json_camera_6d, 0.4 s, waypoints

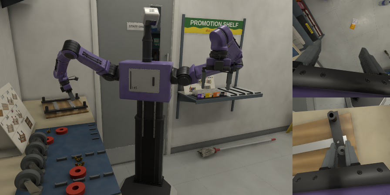R -555 9 1536, 29 87 41, 47 24 -85, 22. L 304 -49 894, -2 96 27, 98 7 -20, 94. Base. Camera 550, 2 -96 -27
{"right": {"position": [-0.555, 0.009, 1.536], "rotation": [0.833, -0.436, 0.341, 0.474, 0.242, -0.847], "gripper": 0.022}, "left": {"position": [0.304, -0.049, 0.894], "rotation": [0.212, -0.263, 0.941, 0.977, 0.075, -0.199], "gripper": 0.094}, "base": [0.000, 0.000, 0.000]}

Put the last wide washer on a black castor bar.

{"right": {"position": [-0.557, 0.021, 1.550], "rotation": [0.824, -0.442, 0.354, 0.492, 0.250, -0.834], "gripper": 0.020}, "left": {"position": [0.304, -0.048, 0.893], "rotation": [0.212, -0.262, 0.942, 0.977, 0.074, -0.199], "gripper": 0.094}, "base": [0.000, 0.000, 0.000]}
